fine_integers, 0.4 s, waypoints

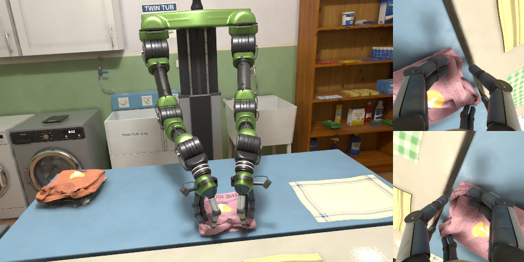R 774 -70 904, 20 0 -98, -86 -49 -18, 38, tips 0 -28 146, 12 27 146, -12 27 147. L 774 56 903, 20 0 -98, 86 -48 17, 38, tips 0 28 146, 12 -27 147, -12 -27 147. Base. Camera 1541 -138 1458, -95 6 -31, 8 99 -6
77373,-6958,90420,-26093,15345,-2627,3806,0,-2813,14566,1152,2690,14637,-1152,2715,14657,77374,5592,90306,26052,15443,2593,3823,0,2826,14576,1152,-2705,14699,-1151,-2709,14656,0,0,0

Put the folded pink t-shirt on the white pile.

81562,-7043,90951,-24923,14862,-4859,3793,0,-2808,14571,1151,2673,14639,-1151,2714,14650,81521,5606,90849,24930,14979,4824,3784,0,2878,14599,1151,-2695,14705,-1152,-2686,14649,-6,-1,-1
